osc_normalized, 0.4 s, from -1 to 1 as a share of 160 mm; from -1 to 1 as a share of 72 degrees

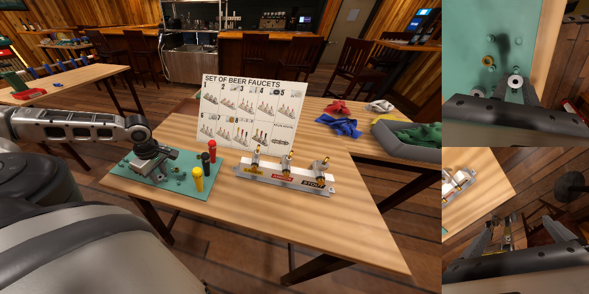R 377 -282 311, 0 0 -100, 0 -100 0, 110. L 248 407 24, 0 0 -100, -99 -15 0, 29. Base. Head 34 42. Camera 109 47 457, 61 42 -67, 57 -82 0

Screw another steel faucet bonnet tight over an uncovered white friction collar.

[0.000, 0.000, 0.000, 0.000, 0.000, 0.000, -1.00, -0.001, 0.000, 0.080, 0.000, 0.000, 0.000, 0.99, 0.000, 0.000, 0.000, 0.000, 0.000]
